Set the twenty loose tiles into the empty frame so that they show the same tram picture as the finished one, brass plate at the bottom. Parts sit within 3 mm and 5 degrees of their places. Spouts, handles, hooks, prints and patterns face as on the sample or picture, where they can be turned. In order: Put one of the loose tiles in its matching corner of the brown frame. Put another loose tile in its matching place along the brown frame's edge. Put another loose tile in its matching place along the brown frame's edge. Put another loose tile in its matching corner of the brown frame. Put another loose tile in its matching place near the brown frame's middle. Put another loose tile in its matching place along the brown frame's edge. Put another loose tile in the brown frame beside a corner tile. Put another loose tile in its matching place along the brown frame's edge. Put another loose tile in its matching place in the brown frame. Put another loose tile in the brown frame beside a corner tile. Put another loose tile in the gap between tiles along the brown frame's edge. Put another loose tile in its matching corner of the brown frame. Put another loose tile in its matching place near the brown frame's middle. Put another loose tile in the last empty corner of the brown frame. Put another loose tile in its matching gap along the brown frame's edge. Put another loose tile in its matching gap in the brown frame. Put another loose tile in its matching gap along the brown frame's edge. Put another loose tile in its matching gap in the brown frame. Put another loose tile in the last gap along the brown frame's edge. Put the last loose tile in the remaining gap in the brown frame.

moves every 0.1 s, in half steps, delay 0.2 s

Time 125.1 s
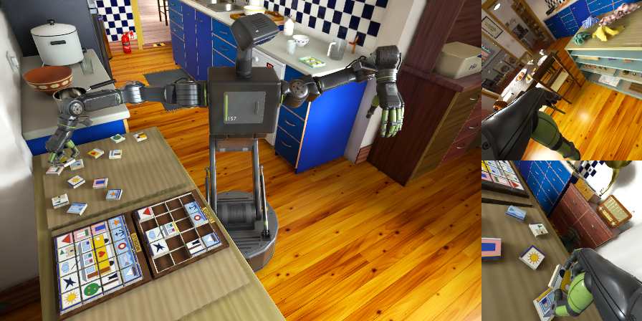C539 R341690470499600500456500410027t517518607i516576608m507545563r490542556l478542551e389653556 L623628461500600501490499600096t515512623i521394624m504394625r487393622l472396602e638615550

R599498454498476499500e500504497
R598498455500476500500e496500492
R598498455501476498500e491498486
R598498455501476498500e487496481
R600500455500476500500e485494474
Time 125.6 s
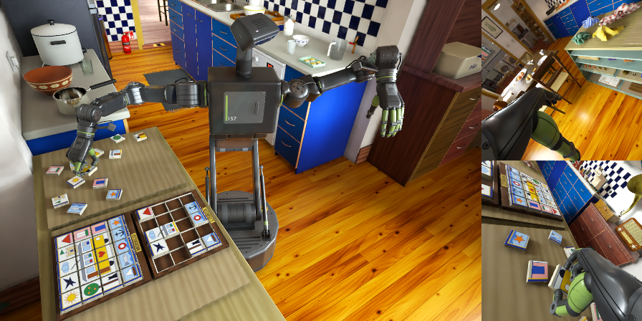C539 R368690458499600500477500403027t517518607i516576608m507545563r490542556l478542550e388654555 L623628461500600501490499600096t515512623i521394624m504394625r487393622l472396602e638615550

R600500455498476499500e484492468
R598498455498476499500e481490459
R598498455501476498500e476486452
R598498455501476498500e474484444
R598498455500476500500e475478432
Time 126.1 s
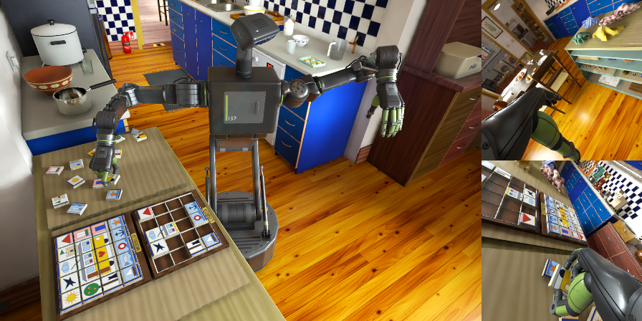C539 R394690447499600500499500400027t517518607i516576608m507545563r490542556l478542550e383651545 L623629461500600501490499600096t515512623i521394624m504394625r487393622l472396602e638615550

R599498454500476500500e475472427
R599500454498476499500e479468417
R598500455498476499500e484464411
R598498455500476500500
R598498455500476500500
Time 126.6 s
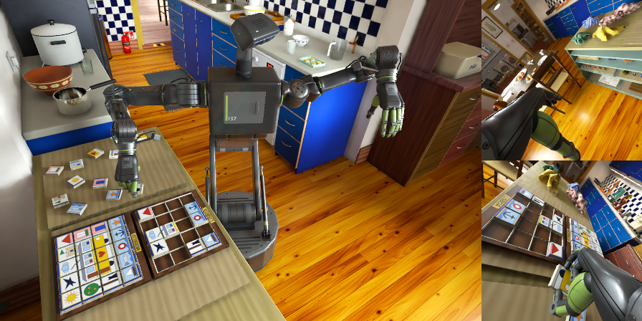C539 R420691435499600500522500402027t517518607i516576608m507545563r490542556l478542550e376644524 L623628461500600501490499600096t515512623i521394624m504394625r487393622l472396602e638615550

R598502455500476500500
R598506455498476499500
R595508456498476499500
R580512462500480500500
R563514472500484500500e529472427
